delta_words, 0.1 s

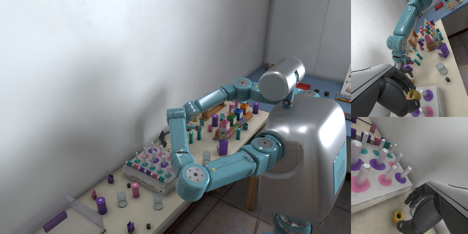R -47 932 1326, 0 100 0, -98 0 18, 40, tips 15 19 124, 24 74 126, 7 75 125. L 3 791 1127, 0 100 0, 0 0 -100, 19, tips 15 -28 124, 23 -63 125, 6 -63 125. Base. Camera 1784, -1 50 86, 100 2 0

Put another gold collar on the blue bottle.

R down 1 tipaway 0 open 1t500500500i500500500m500500500 L right 0 close 15t502480493i498512496m500511495 B500500500
